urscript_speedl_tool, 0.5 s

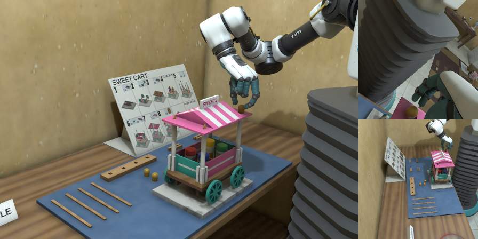R 194 331 1071, 0 100 0, 76 0 -65, 28, tips 15 25 124, 24 68 125, 6 68 125, -10 40 65, -22 39 57. Base. Camera 617, 1 34 94, 100 -3 0

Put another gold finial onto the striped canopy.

speedl(in_tool([0.000, 0.000, -0.037, 0.00, 0.00, 0.00]), a=5)
rq_move(160)
set_thumb([0.000, 0.000, 0.000])
set_index([0.000, 0.000, 0.000])
set_middle([0.000, 0.000, 0.000])
set_ring([0.000, -0.001, 0.002])
set_little([0.000, 0.000, 0.004])
set_base([0.000, 0.000, 0.000])
